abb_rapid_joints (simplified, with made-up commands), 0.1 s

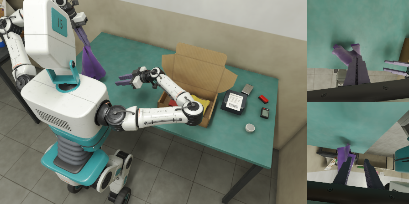R joints 101 67 -105 123 -34 42 -67, 355 -56 150, -7 88 -47, -100 -8 0, 36. L joints 131 46 -95 97 127 -96 -104, 416 167 296, 8 -24 -97, 32 -91 26, 3. Torso joints 257. Base. Camera -360 -579 1018, 58 25 -77, 40 -91 1
T_ROB_R: MoveAbsJ [101.2,67.0,-105.0,123.4,-34.1,42.4,-66.8], v10, fine, tool0;
T_ROB_R: g_MoveTo 35.8;
T_ROB_L: MoveAbsJ [131.3,46.0,-95.1,97.1,126.5,-95.8,-103.9], v10, fine, tool0;
T_ROB_L: g_MoveTo 2.6;
Set_torso [257.1];
Set_base [0.0,0.0,0.0];

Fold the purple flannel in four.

T_ROB_L: MoveAbsJ [130.7,44.4,-94.4,98.9,126.6,-93.9,-100.9], v150, fine, tool0;
T_ROB_L: g_MoveTo 3.3;
